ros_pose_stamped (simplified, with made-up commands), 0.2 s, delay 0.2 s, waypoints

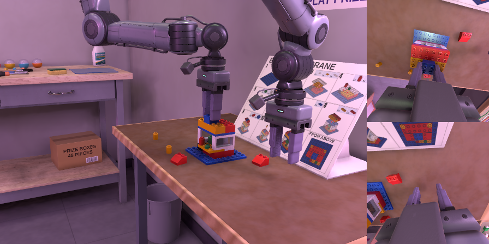R 517 -180 63, 0 0 -100, 39 -92 0, 43. L 390 8 120, 0 1 -100, 27 -96 0, 30. Base. Camera 148 -866 332, 18 95 -25, 98 -18 1
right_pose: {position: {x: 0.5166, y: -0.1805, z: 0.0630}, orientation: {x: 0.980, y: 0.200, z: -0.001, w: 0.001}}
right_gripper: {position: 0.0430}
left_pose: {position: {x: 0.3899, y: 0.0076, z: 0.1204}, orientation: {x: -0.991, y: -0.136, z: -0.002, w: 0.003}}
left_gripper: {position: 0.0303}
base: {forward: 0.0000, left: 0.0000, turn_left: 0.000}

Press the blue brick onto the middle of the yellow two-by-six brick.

right_pose: {position: {x: 0.5164, y: -0.1802, z: 0.0626}, orientation: {x: 0.980, y: 0.200, z: -0.001, w: 0.001}}
left_pose: {position: {x: 0.3900, y: 0.0086, z: 0.1179}, orientation: {x: -0.991, y: -0.136, z: 0.000, w: 0.001}}
left_gripper: {position: 0.0403}
base: {forward: 0.0001, left: -0.0002, turn_left: 0.000}
